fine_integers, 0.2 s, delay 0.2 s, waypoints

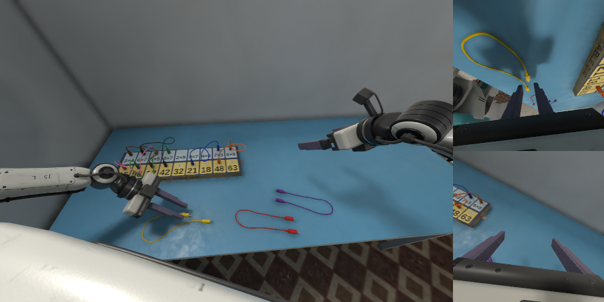R 594 -201 227, 61 24 -76, 54 -82 18, 128. L 302 223 47, 7 -71 -70, 100 10 0, 30. Base. Head 14 48. Camera 146 19 589, 65 16 -74, 24 -97 0
59387,-20099,22744,-27650,-9259,-10802,12800,30160,22292,4697,16591,18312,-6963,2982,0,0,0,2459,8394

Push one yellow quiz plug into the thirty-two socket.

59392,-20090,22735,-27648,-9260,-10801,12800,30250,22326,3793,16625,18314,-6933,2982,-7,-1,-3,2384,8392
